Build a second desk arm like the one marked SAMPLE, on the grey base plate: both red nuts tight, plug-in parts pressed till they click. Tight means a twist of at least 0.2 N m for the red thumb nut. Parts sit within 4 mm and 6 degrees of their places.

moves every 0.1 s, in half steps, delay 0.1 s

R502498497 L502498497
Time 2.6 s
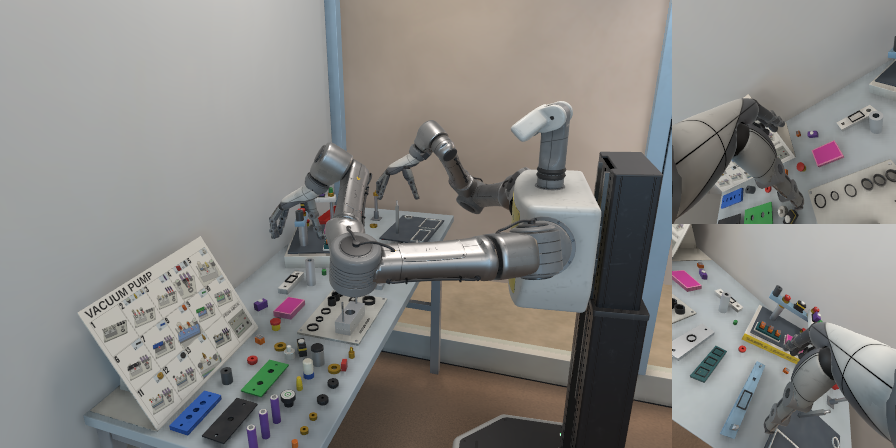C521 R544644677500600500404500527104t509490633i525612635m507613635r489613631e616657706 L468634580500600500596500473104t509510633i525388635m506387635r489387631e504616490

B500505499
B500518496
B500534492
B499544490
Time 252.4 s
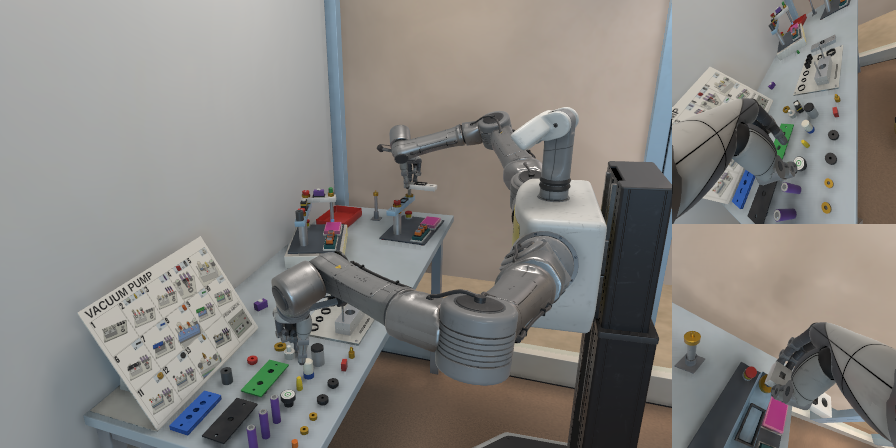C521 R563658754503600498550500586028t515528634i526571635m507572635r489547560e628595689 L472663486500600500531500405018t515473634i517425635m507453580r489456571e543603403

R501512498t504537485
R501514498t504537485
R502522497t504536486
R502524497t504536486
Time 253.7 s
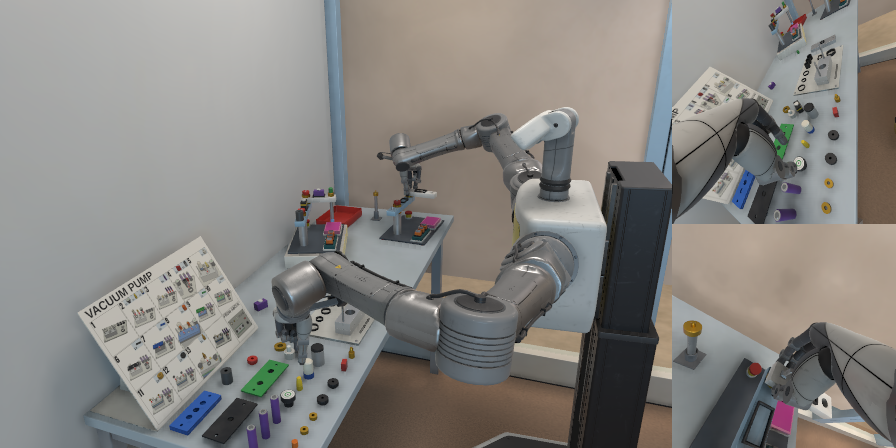C521 R563665754503600498550500586028t515528634i526572635m506572635r489547560e627597689 L472663486500600500531500405018t515473634i517425635m507453580r489456571e543603403

Ri500500499m501500500
Rt500499500i500500499m500500499
Ri500501500m500501500
Rt499496499i500504500m500504499
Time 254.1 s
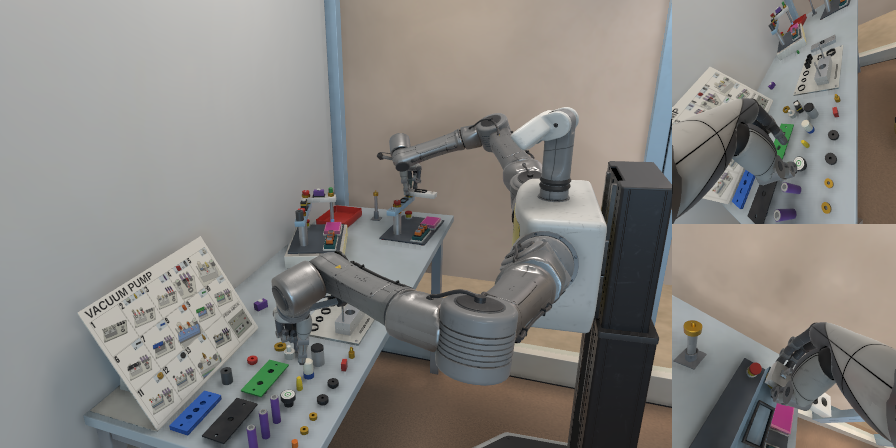C521 R563665754503600498550500586032t515526634i526574635m508575636r489547560e627597689 L472663486500600500531500405018t515473634i517425635m507453580r489456571e543603403

Rt499494500i499508500m500507499r500498505
Rt499496501m499506500
Ri499502500m499502500r500499506
R503492499r500499506
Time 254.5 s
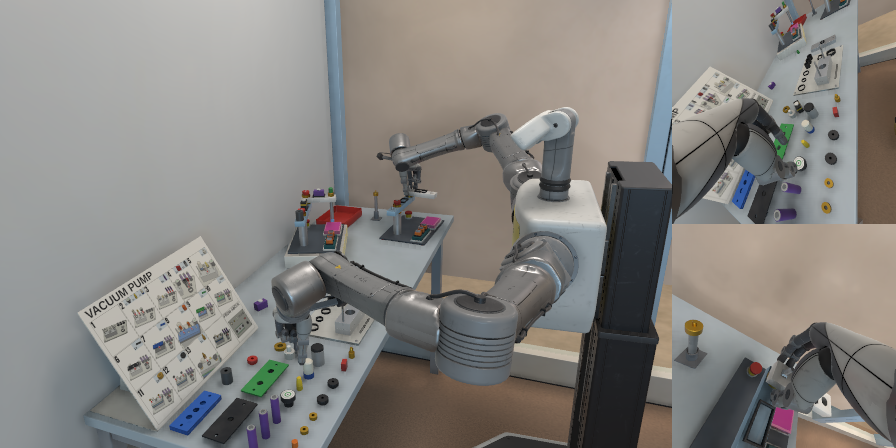C521 R563665754503600498550500586044t514521634i526581635m507581635r489545564e626597689 L472663486500600500531500405018t515473634i517425635m507453580r489456571e543603403

R503482499t500501500m500499500r500499505
R503466499r500498504
R501448498r500499502
R501440498
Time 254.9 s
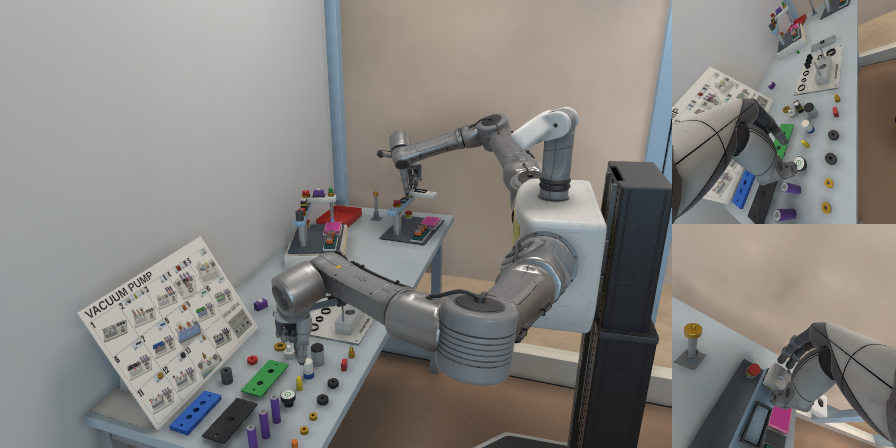C521 R563662754503600498550500586043t514521634i525580635m507581635r489544570e627596689 L472663486500600500531500405018t515473634i517425635m507453580r489456571e543603403

R502442497
R501454498
R501470498
R501484498
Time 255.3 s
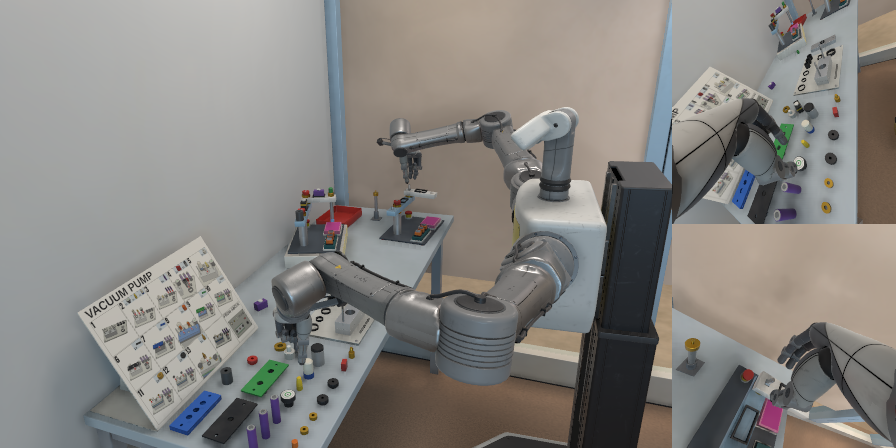C521 R563651754503600498550500586043t514521634i525580635m507581635r489543571e628594689 L472663486500600500531500405018t515473634i517425635m507453580r489456571e543603403

hold
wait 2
Rt500499500i500502501m500499500
Rt499493501i499510502m499490496
Rt497482502i495521502m499474478
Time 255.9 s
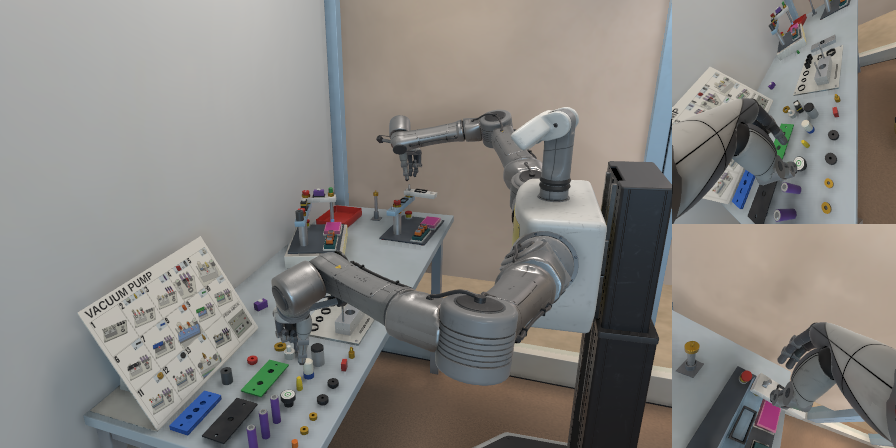C521 R563649754503600498550500586043t514521634i525580635m507581635r489543571e628593688 L472663486500600500531500405018t515473634i517425635m507453580r489456571e543603403

Rt496474499i493525499m500468456
Rt497477498i494521497m500479456
Rt498486497i498511497m500494471
Ri497504499m501498490
